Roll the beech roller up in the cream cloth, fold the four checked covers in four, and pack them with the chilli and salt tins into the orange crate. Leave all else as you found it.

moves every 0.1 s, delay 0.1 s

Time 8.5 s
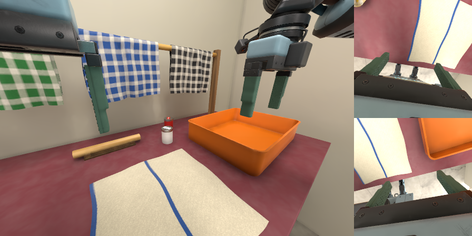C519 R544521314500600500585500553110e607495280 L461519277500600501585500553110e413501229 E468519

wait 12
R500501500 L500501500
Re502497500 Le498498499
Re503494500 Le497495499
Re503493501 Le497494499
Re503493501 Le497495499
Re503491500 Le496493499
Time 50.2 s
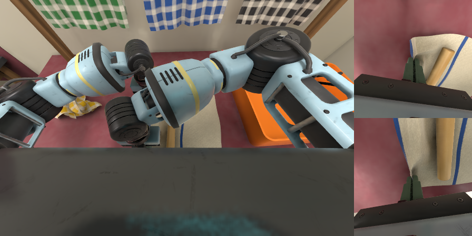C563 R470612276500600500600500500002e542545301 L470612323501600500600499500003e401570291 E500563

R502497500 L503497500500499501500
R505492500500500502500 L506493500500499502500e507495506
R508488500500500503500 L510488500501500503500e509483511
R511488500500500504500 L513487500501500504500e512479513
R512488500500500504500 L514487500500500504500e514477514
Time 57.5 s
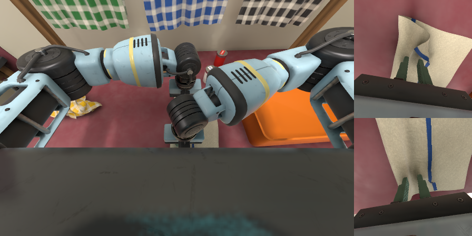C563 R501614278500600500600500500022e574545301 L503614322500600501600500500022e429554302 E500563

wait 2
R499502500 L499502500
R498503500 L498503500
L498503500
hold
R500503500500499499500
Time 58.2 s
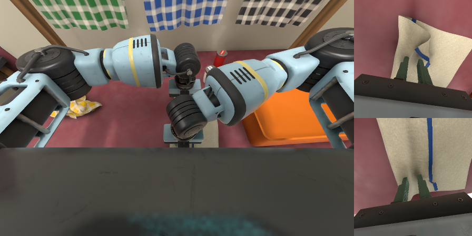C563 R501614278499600500600501500022e573545302 L503614323500600501600500500022e429554302 E500563

hold
R499503500 L499503500
R496503500 L495503500
R492502500 L491502500
R489502500e487499502 L488502500
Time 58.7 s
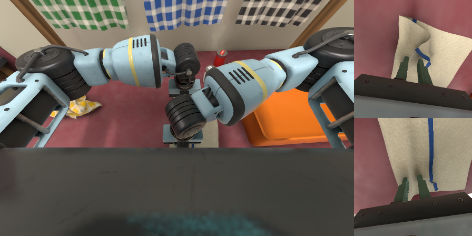C563 R500614278500600500600500501022e571545302 L501614323500600501600500500022e427554302 E500563

R489503499e487499502 L488503500
R489503499 L489503499
R490503500 L489503499
R490503500 L489503499
R490503499 L489504500
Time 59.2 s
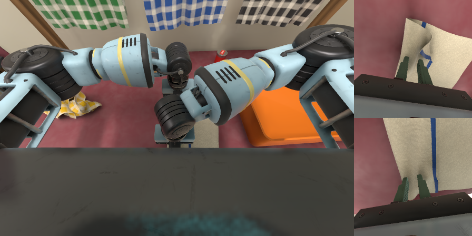C563 R494614278500600500600500501022e566545302 L496613322500600501600500500022e422553301 E500563

R489504499 L489505500
R489505499 L489505499
R490504500 L489505499
R490502500 L489503500
R489501500 L489501500
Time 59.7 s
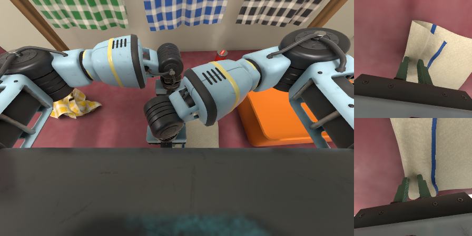C563 R488614278500600500600500501023e559546303 L490614322500600501600500500022e416554300 E500563

R488501500 L488501500
R488501500500500500497 L488501500
R489502500500500500509 L488502500
R489503500 L489502500
R489503500 L489503499
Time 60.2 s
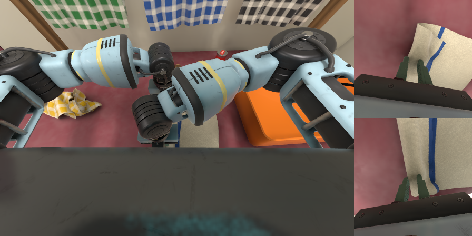C563 R483614278501600501600499501020e554546302 L485613322501600501600499500022e411553299 E500563

R489503500 L488503499
R489503499 L488503499
R489503499e491500499 L488503500
R489503499e491500499 L489504499
R489504499e492501499 L489504499
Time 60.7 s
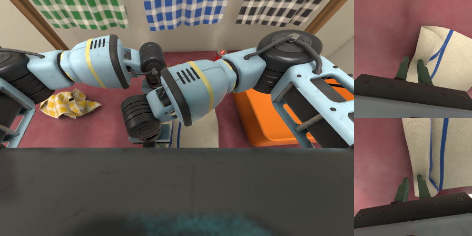C563 R477614278501600500600499501022e549546302 L479613322501600501600499501022e406553297 E500563

R490504500 L489504499
R494499500 L493500499
R499493500500500501509 L498494499499500501508
R505486500 L505486500
R509483500 L509484500
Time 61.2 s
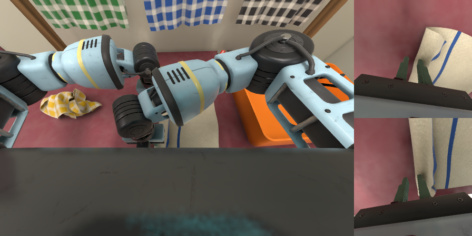C563 R473613278500600500600500501028e546546301 L475613322501600500600499501025e403552296 E500563

R507488500 L507490500
hold
hold
hold
L500500500
